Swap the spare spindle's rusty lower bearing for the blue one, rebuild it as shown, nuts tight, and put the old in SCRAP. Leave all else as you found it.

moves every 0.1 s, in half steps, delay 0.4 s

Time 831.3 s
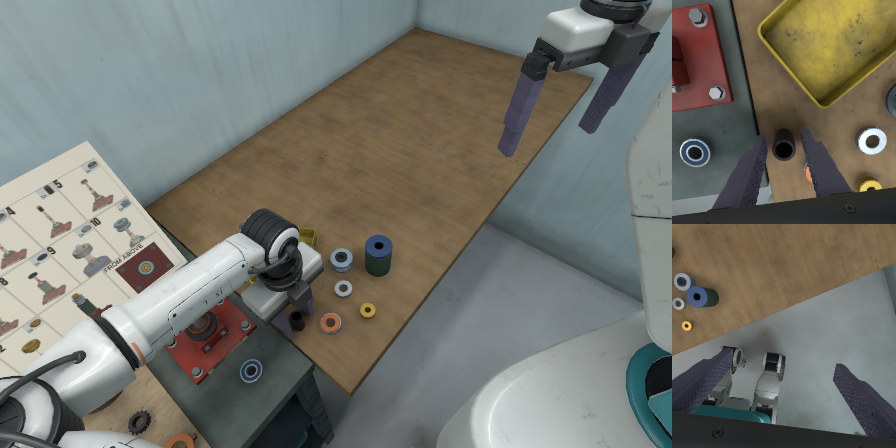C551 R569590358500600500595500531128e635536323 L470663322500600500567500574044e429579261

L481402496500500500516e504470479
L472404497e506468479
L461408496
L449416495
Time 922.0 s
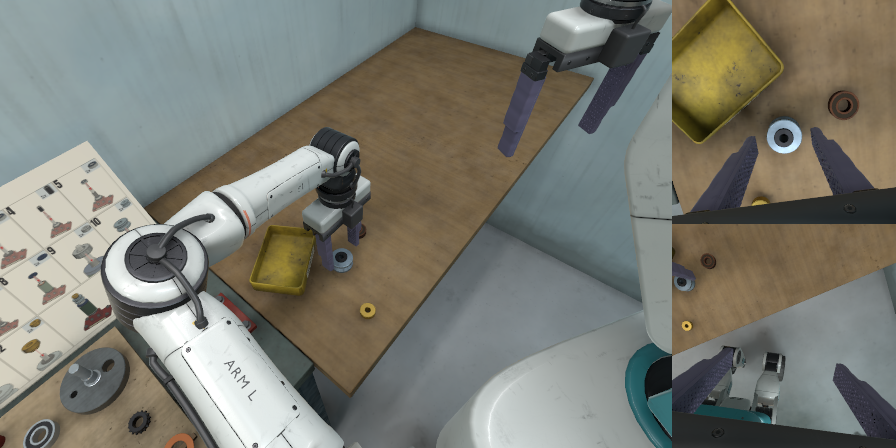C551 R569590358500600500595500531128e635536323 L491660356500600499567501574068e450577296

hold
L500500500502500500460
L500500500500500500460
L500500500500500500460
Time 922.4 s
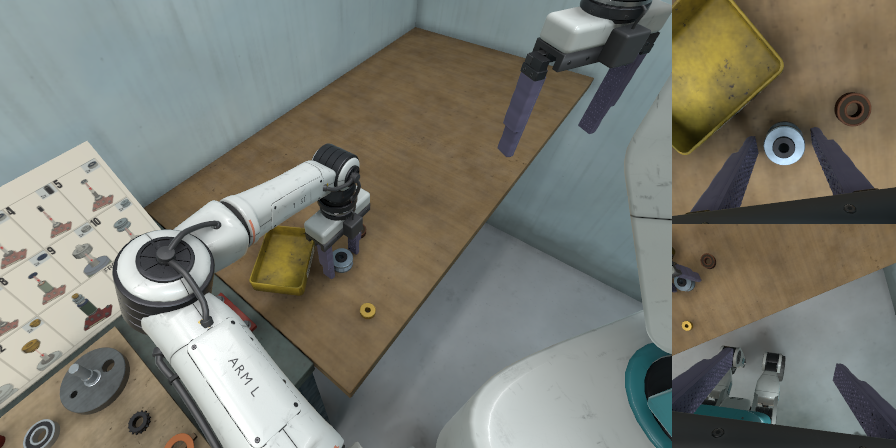C551 R569590358500600500595500531128e635536323 L491665356500600499567501574068e450579296

L500500500500500500460
L500500500500500500490
L500500500500500500490
L500500500500500500490
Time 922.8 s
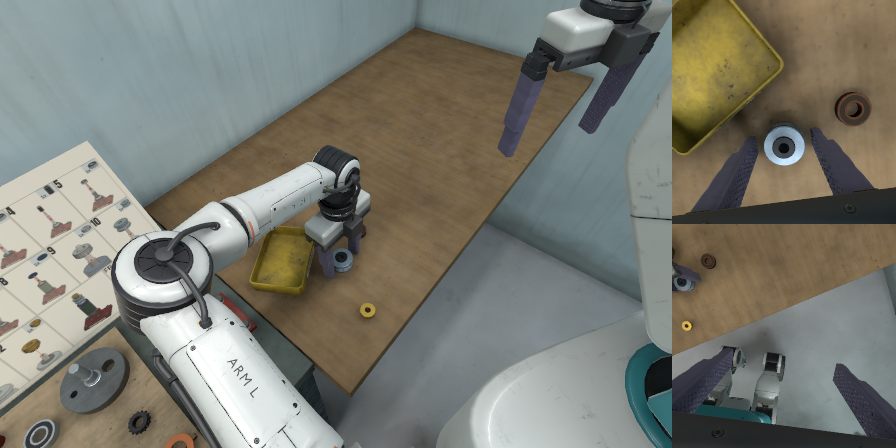C551 R569590358500600500595500531128e635536323 L491665356500600500567500574049e450579296

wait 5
L500486500
L500470500
L500448500
L496430498e500464486
L489414495e498458480
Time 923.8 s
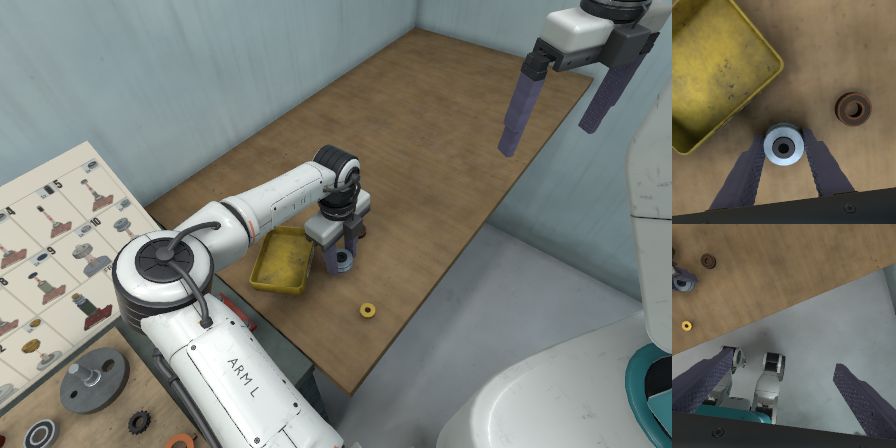C551 R569590358500600500595500531128e635536323 L491665356500600500567500574047e450579296

L483406490e493460473
L472406483e486464465
L461410476e482468462
L453418471e479472456
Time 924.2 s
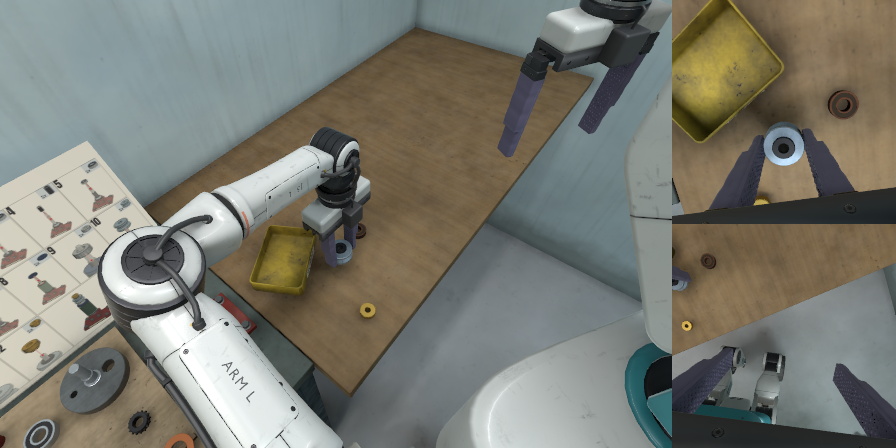C551 R569590358500600500595500531128e635536323 L491655355500600500567500574047e450574294

L444426466
L436434463
L429442457
L425452454
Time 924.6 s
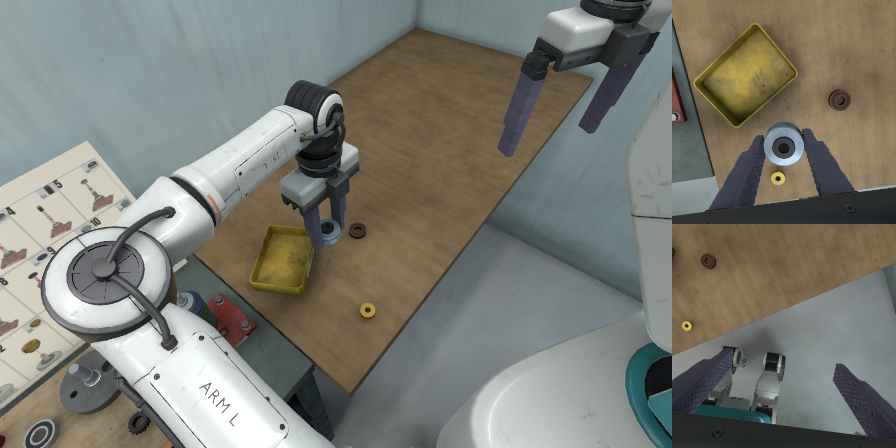C551 R569590358500600500595500531128e635536323 L483632351500600500567500574047e446564284

L423460454
L418468452e474504444
L416476451e474508442
L416482449e476514446
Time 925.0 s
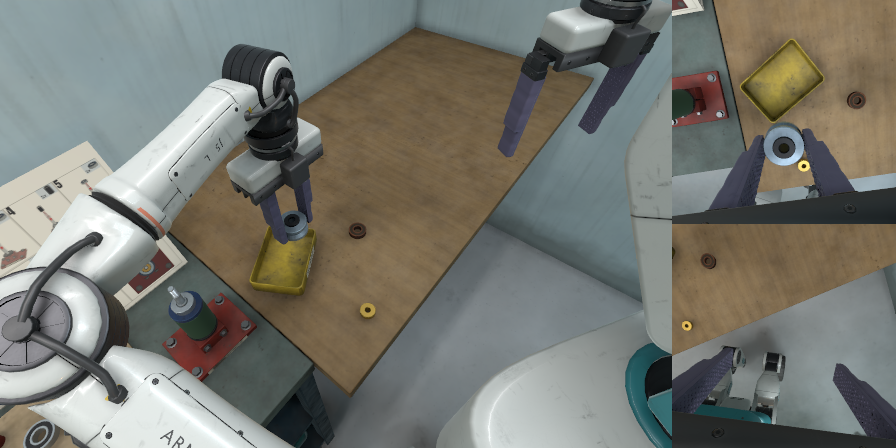C551 R569590358500600500595500531128e635536323 L468618342500600500567500574047e439563272

L418490451e479518450
L427496458
L436502463
L444508468
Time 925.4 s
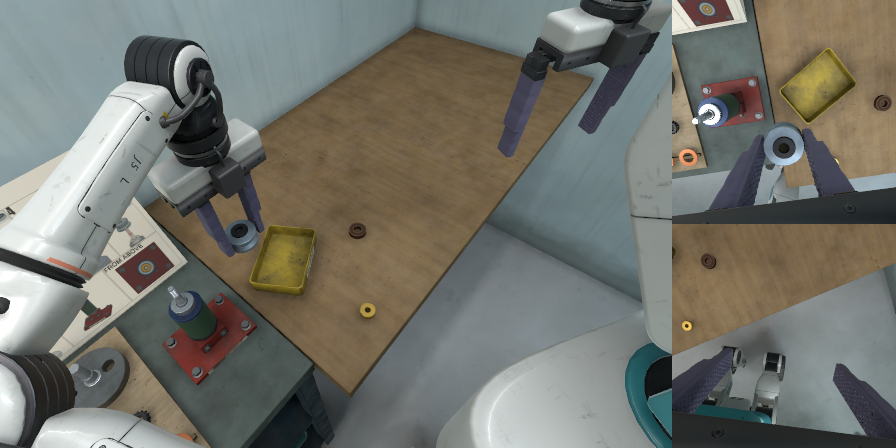C551 R569590358500600500595500531128e635536323 L452611332500600500567500574047e434564262

L453512473500500500500
L468516479
L481518488
L491512495
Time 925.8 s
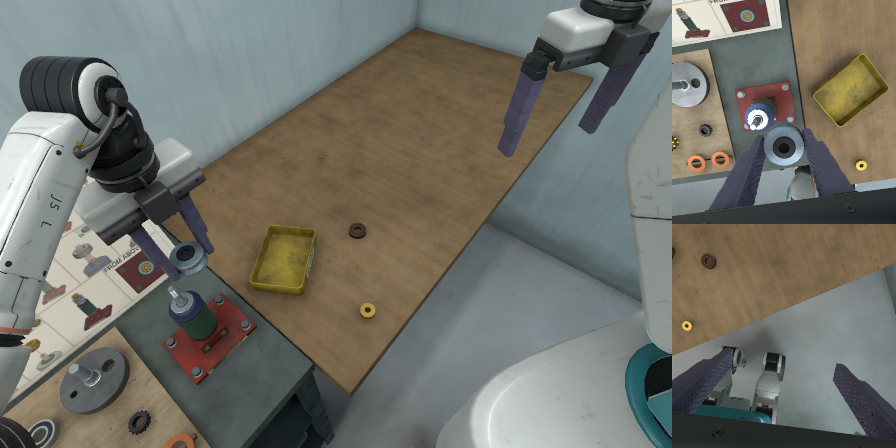C551 R569590358500600500595500531128e635536323 L436610322500600500567500574047e430569252

hold
hold
hold
L500512502
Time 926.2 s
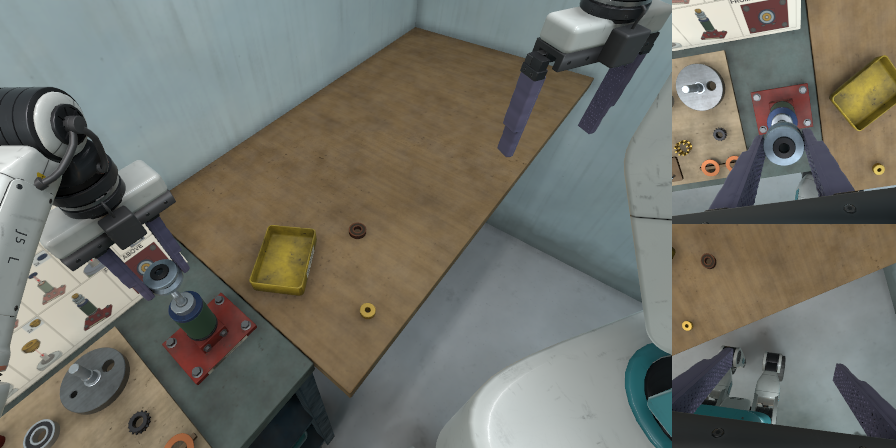C551 R569590358500600500595500531128e635536323 L428614317500600500567500574047e428573247

L500528500
L500538500
L500540500
L500540500
